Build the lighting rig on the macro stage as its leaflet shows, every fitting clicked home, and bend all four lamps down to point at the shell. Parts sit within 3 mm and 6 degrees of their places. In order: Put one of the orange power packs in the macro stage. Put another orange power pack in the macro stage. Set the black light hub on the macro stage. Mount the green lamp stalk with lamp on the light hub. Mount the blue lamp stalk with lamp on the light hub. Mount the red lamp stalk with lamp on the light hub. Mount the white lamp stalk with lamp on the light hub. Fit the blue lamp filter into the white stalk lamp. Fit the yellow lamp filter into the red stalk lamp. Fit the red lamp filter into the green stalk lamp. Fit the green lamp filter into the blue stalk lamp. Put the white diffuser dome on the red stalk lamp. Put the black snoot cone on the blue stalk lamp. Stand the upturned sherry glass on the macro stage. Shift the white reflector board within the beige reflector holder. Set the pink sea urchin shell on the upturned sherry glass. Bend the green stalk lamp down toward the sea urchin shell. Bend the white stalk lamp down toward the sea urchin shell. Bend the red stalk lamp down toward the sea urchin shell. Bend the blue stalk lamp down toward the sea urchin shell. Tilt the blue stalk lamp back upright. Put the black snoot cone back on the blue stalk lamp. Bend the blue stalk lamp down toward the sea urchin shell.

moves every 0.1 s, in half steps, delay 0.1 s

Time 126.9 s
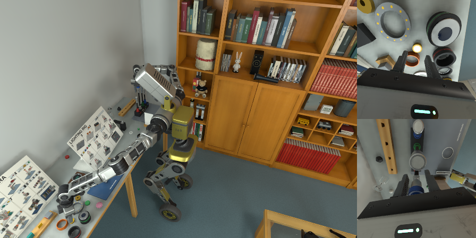C538 R418752656500600500600500494043e489703668 L358799396486598489561500421045e429724430

L502524500
L502546500
L500546498
L498534500
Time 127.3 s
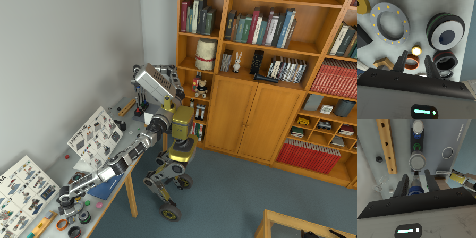C538 R418752656500600500600500494043e490703668 L358804396487599489561500421045e427726431

L500518500
hold
hold
hold
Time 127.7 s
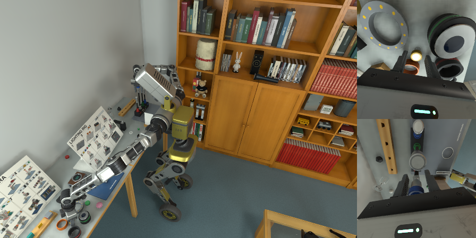C538 R418752656500600500600500494043e489703668 L358809396487599489561500421045e425728432

L500500500500500500460
L500500500500500500460
L500500500500500500463
hold
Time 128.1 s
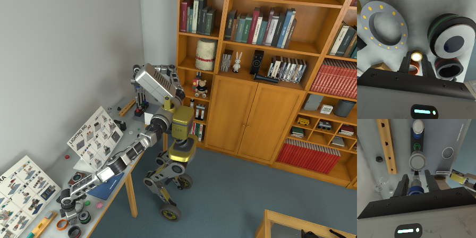C538 R418752656500600500600500494043e490703668 L358808396487599489561500421028e425727432

R500488504 L500486500500502500500
R501464514 L500462500500504500500
R502438524 L500434500500510500500
R504420530 L500410502500518498500
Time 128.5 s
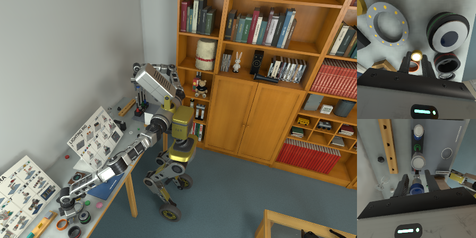C538 R419747658500600500600500494043e490703668 L358803396486598490559500419027e427726431

R505412538 L500396502502524496500
R510412547 L502390502502526496500
R519442559 L502388500500528496500
R530488570 L500386500500528496500
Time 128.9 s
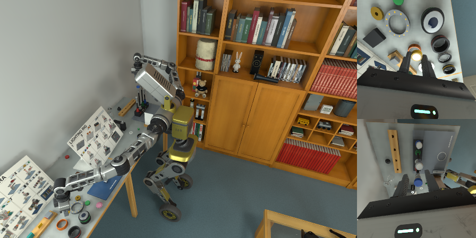C538 R420729667499600500600501494043e489698666 L358781396486599493544499410027e432722428

R532526568 L500386502500526496500
R526540550 L500388504500526496500e477460516
R516532527 L498388504500528496500
R507516509 L499386508500530496500
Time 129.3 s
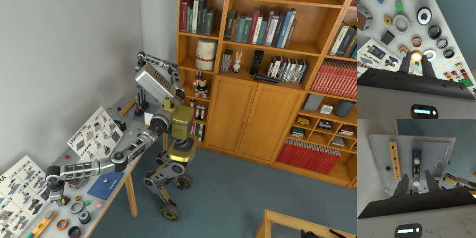C538 R426733679500600500600500494043e494701668 L358756396487599495526498403027e430716429

L494396527502532496500
L486408551502534496500
L480428576500534498500
L478454594500532498500
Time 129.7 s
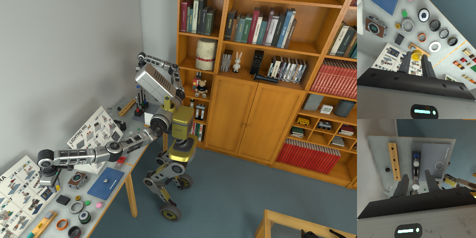C538 R427735680500600500600500494043e495702669 L356735404489599499502499400027e423705436

L477472604502532498500
L473482611502532498500
L477486612502530500500
L483488614504530500500
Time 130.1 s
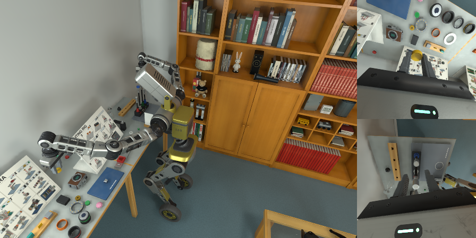C538 R427734680500600500600500494043e495702669 L351729427490599501478499402027e422703438

L493490613504530500500
L500494614502530500500e495494506
L510498614502530500500e498494504
L517502613504530500500
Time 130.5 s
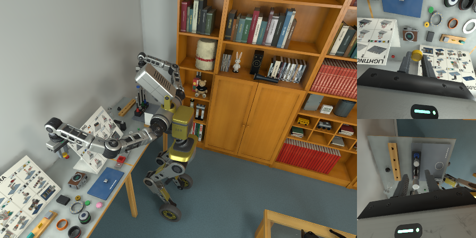C538 R426734680500600500600500494043e495702669 L350727451491599504457500410027e420703439

L525506610504530500500
L533510610504530500500
L539512607504528500500
L541512605504528502500
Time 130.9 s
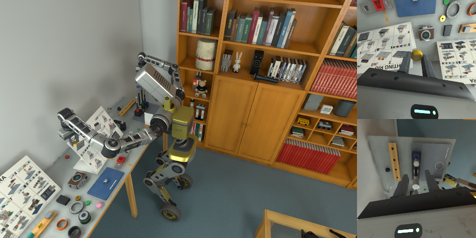C538 R427734680500600500600500494043e495702669 L356729474492599508438501421027e420703440

L541514605502528502500e493490511
L543514605502528502500
L535512585504534502500
L518512549506546501500
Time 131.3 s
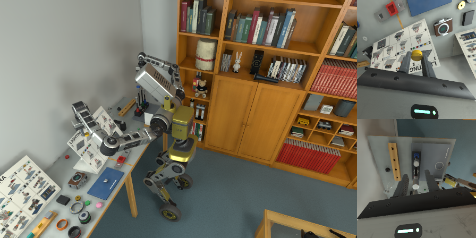C538 R427734680500600500600500494043e495702669 L365731496492599510423501436027e418702442

L506510520506550503500
L502510506504544504500
L500506502502530504500
L500502500502514502500
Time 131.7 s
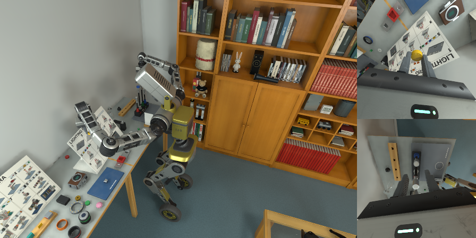C538 R427734680500600500600500494043e495702669 L367733501495599516406500465027e417703443

hold
hold
hold
B500500496
B501500487
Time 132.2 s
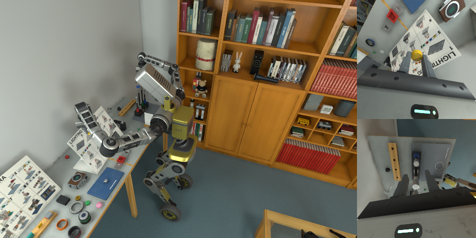C538 R427734680500600500600500494043e495702669 L367734501495598517405500468027e417704442

B501500473
R502502502 L498500502 B501500458
L499500504 B501500446
R502500502 B502500437
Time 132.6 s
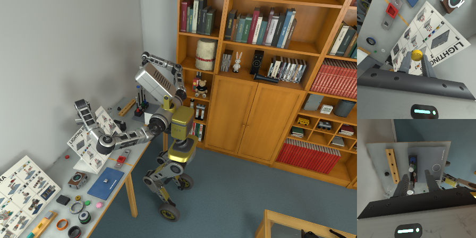C538 R437735685500600500599500486043e504702669 L364734510496598517403500475027e410704449

B502500430
R502500501 B502500426
B502500426
B503500429
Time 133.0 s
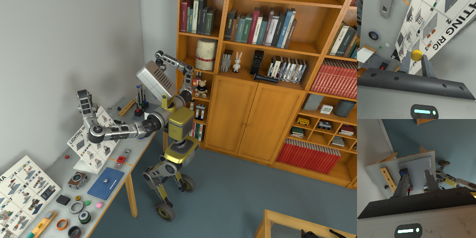C538 R467735695500600500594500467043e529702665 L360734539500598517400500495027e392704469

L500500500 B502500435
R497500499 B502500444
B501500456
R497498499 B501500469
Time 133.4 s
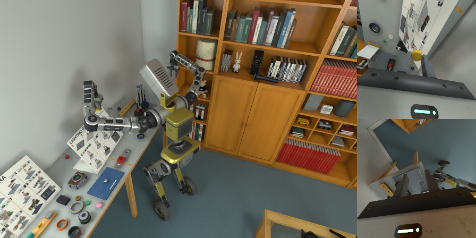C538 R496735698499600500586501449043e552702657 L361734566503598517401500515027e379703492

L499500498 B501500483
R497500499
L498500497
hold
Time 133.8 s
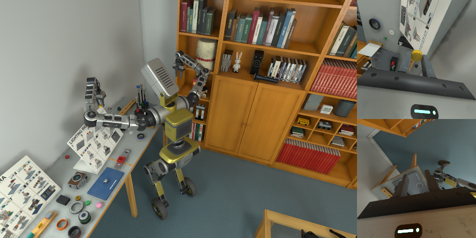C538 R505735698499600500583501444043e558702654 L362734575504598517402500521027e376704499

R500500500
hold
hold
L516504523
L534510547500498500500
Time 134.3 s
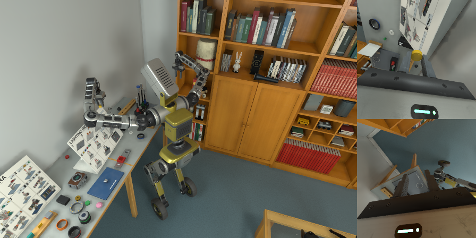C538 R505735698500600500583500444043e558702654 L362734574504598517402500521027e376704499

L550516567500496500500
L558518579500494500500
L563518585
L563518585500496500500e503478574
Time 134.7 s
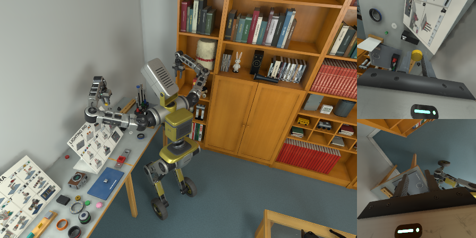C538 R505735698500600500583500444043e558702654 L372736587503599517402500518027e375701509

L562518584502494499500e509478575
L562516584
L563518585500496500500
L563518585501494502500
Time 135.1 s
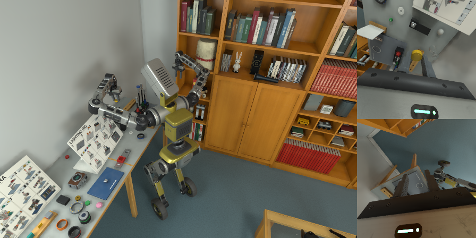C538 R505735698500600500583500444043e558702654 L385740605503599517401501515027e376697525

L563518585
L562518584502496499500
L560518585500496500500
L560518585500494500500
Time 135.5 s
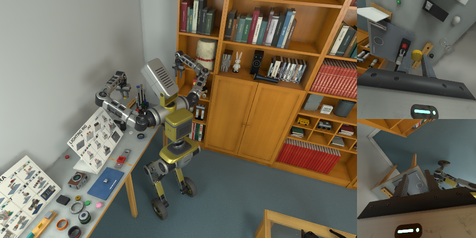C538 R505735698500600500583500444043e558702654 L399744624502599517401500511027e382696544

L562518584
L558520579503496500500
L541530554e539508551
L520540528
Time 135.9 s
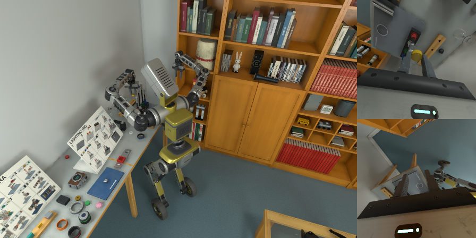C538 R505735698500600500583500444043e558702654 L412748641502599517400500508027e393698562

L504528509
L500510500500498500500
hold
L499500498500500500500
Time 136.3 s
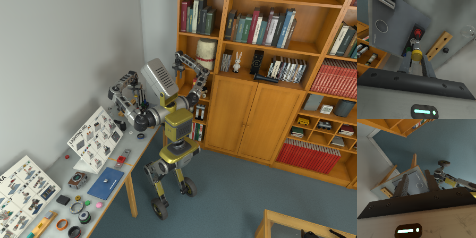C538 R505735698500600500583500444043e558702654 L414754645501598517400500507027e395700566

hold
L500506497
L502510496
L500514497
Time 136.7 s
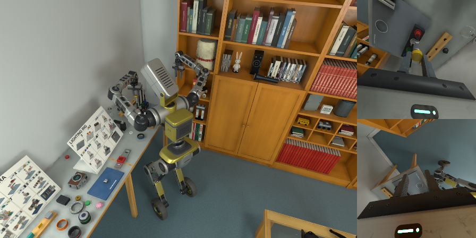C538 R505735698500600500583500444043e558702654 L414754645501598517400500507027e395700565

L500514500
L500514500
L499514498
L499514498
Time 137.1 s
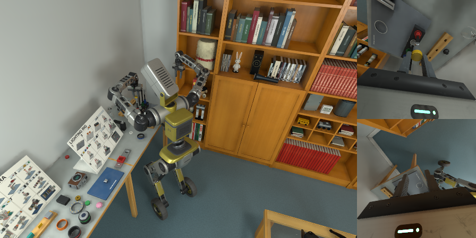C538 R505735698500600500583500444043e558702654 L414757645501598518400500507028e394701565

hold
hold
hold
L500512497
L500518497
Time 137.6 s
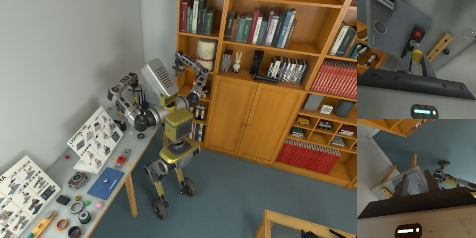C538 R505735698500600500583500444043e558702654 L414757645501598518400500507027e394701565

L499524498
L499528498
hold
hold
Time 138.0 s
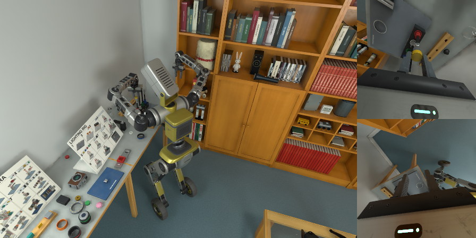C538 R505734698500600500583501444043e558702654 L414758645501598519400500506028e394702565

hold
L500518497
L500510497
L500502497
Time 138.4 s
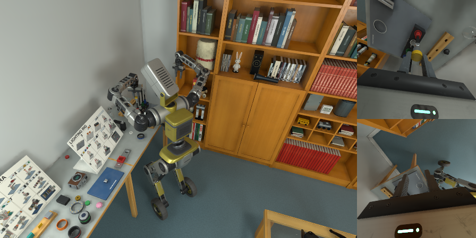C538 R505735698500600500583501444043e558702654 L414758645501598519400500506027e394702565

L500496497
hold
L500494497
hold
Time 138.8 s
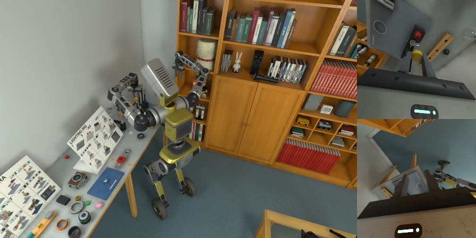C538 R505735698500600500583500444043e558702654 L414758645501598518400500507027e394702565

hold
L500494497500500500515
hold
hold
hold
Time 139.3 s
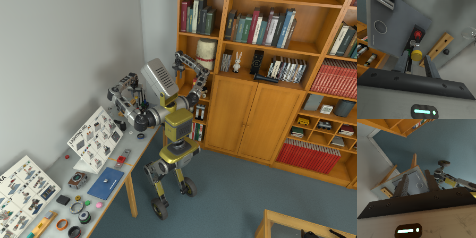C538 R505734698500600500583500444043e558702654 L414757644501598518400500506042e394701565

L500490497497500500500
L503468490496500501500
L519464472490500500500
L543480440481500501500
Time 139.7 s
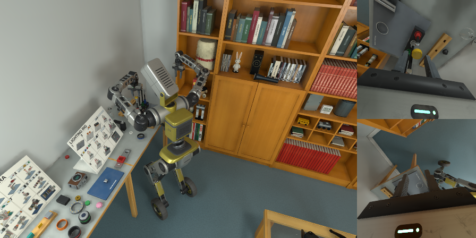C538 R505735698500600500583500444043e558702654 L415753643501599516400500506042e394700565

L556496426477500502500
L551500437480500502500
L535502460487500502500
L517502483
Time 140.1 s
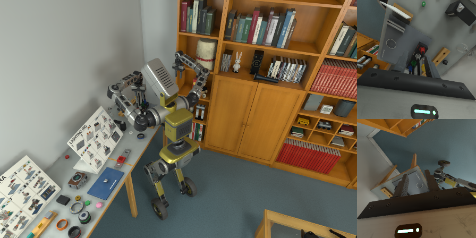C538 R505735698500600500583500444043e558702654 L426752630500600502400500507042e395695563

L504500495
L500500500499500498500
L500500500
hold
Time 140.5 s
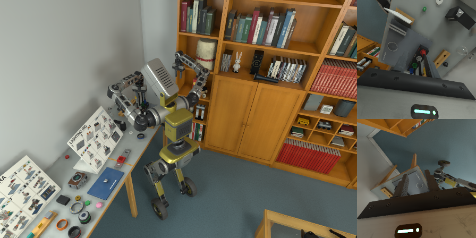C538 R505735698500600500583500444043e558702654 L427752628500600500400500506042e395695563

B499500498
B497500493
B494500485
B491500476
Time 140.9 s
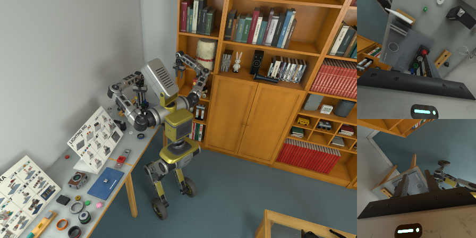C538 R507735698500600500582500443043e559702653 L428752629500600500400500508042e396695564

R503500500 B487500468
L503500500 B484501461
B482501453
R502500499 B479501446
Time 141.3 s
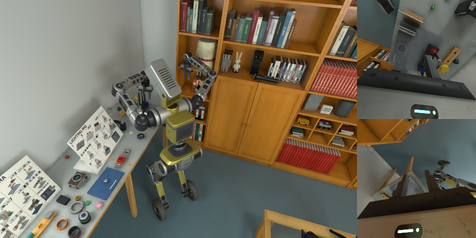C538 R527735691500600500576500435043e572702643 L441752631500600500402500518042e401695569

R501500499 L501500501 B477501440
B474502435
R501498499 B473502430
B471502426
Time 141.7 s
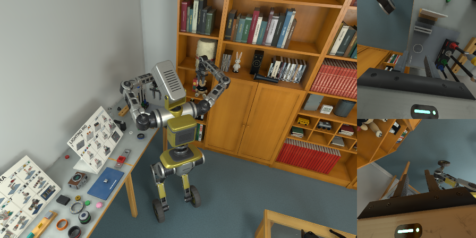C538 R560735674500600500562500422043e594702620 L464752631500600500407500536042e413695577

B470502422
B468502419
B468502417
B467503416
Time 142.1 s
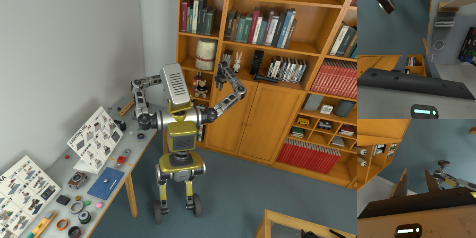C538 R596735645500600500542500409043e617702585 L493752625500600500417500557042e430695585

B467503416
B467503416
B468502417
B469502420
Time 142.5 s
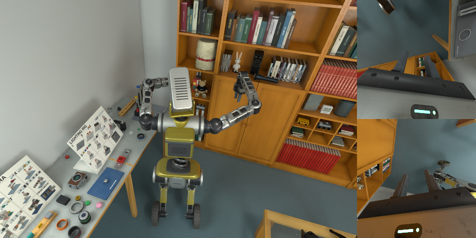C538 R626735605500600501518501402043e631702542 L521752611500600500434500575042e451695588

B470502423
B471502426
B473502431
B475502436
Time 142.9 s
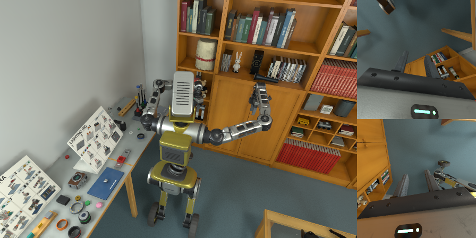C538 R644735563500600501496501400043e635702500 L544752593500600500453500588042e470695586

B478501442
B480501448
R500500502 B483501455
R498500502 B485501463
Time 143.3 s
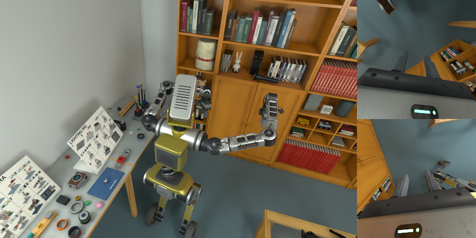C538 R651735531500600501479501402043e631702468 L557752577500600500468500595042e483695582

L499500502 B488500470
B492500478
R501500502 B495500486
R499500504 L499500503
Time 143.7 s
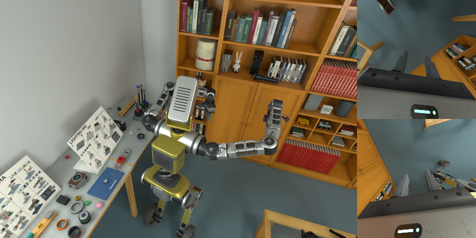C538 R652735514500600501471501404043e626702452 L562752568500600500476500597042e490695579

B495500501
B487500506
R499500498 B476499510
B466499513
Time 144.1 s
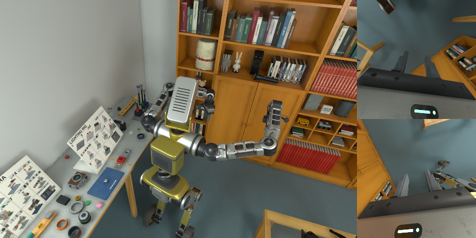C538 R650735513500600500472500404043e625702449 L559752566500600500476500597042e489695577

B458499516
B451500519
B444499522
R498498501 B438499524
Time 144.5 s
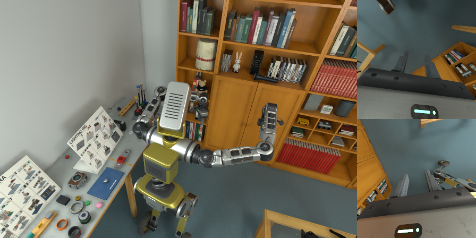C538 R638735504500600500477500403043e617702441 L545752553500600500471500596042e475695562

B434498525
R500500500 L498500500 B432498526
B431498527
L500500500 B430499528
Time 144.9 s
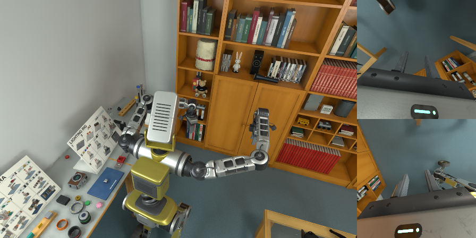C538 R621735490500600500484500401043e605702426 L525752531500600500464500593042e455695536

B431499527
B434498526
B439498524
B444499522
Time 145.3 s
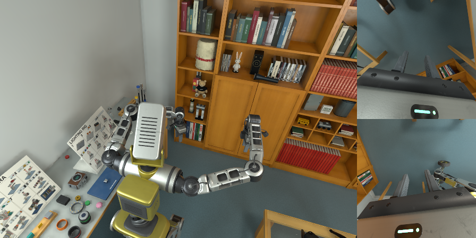C538 R605735474500600500492500400043e594702409 L505752507500600500456500590042e436695506

B450499520
B458499517
R502500500 B466499513
L502502502 B475500509
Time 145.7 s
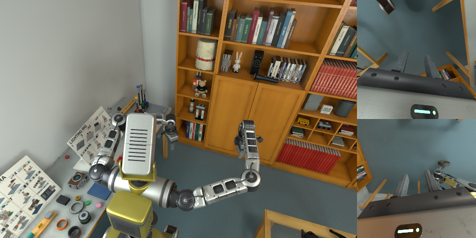C538 R595734463500600501498501400043e587702396 L493752490500600500451500587042e423695483

B485500506
B495500504
B501500506
B505500514
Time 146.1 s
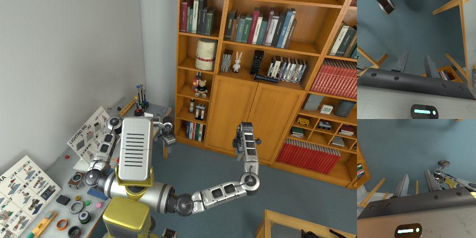C538 R592734460500600501499501400043e585702391 L490752486500600500450500586042e419695476

B507500525
R498500502 B509501535
B511501544
R498500502 L498500500 B513501553
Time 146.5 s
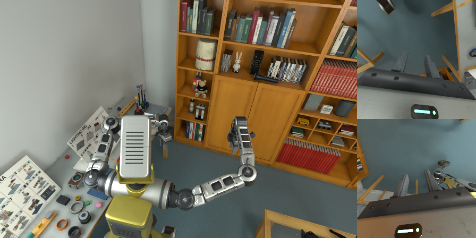C538 R586735474500600500508500400043e584702402 L482752491500600500443500582042e413695476

B515501561
L498500502 B517501567
R498500502 B519501572
B520501576
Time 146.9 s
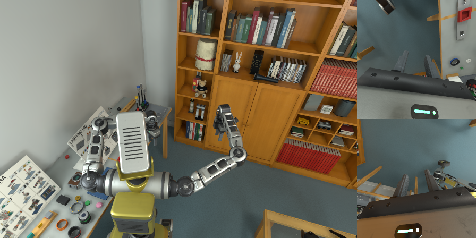C538 R567735503500600500526500403043e580702431 L462752501500600500429500570042e398695473

B520501579
B521502581
B521502582
R499500502 B521502582
